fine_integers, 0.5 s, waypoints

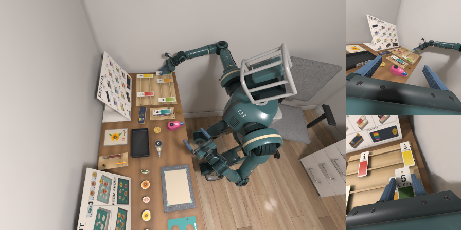R 486 -536 78, 71 0 -70, 1 -100 1, 41. L 360 104 186, 46 -89 -7, -88 -46 9, 110. Base. Camera 585 492 1004, -13 -54 -83, -99 12 7
48570,-53620,7766,28950,117,12097,4075,36027,10358,18632,16361,-8971,14423,11000,0,0,0

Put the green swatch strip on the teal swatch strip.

50829,-33947,7821,28973,97,12172,3181,36055,10359,18613,16366,-8968,14417,11000,-17,-4,0
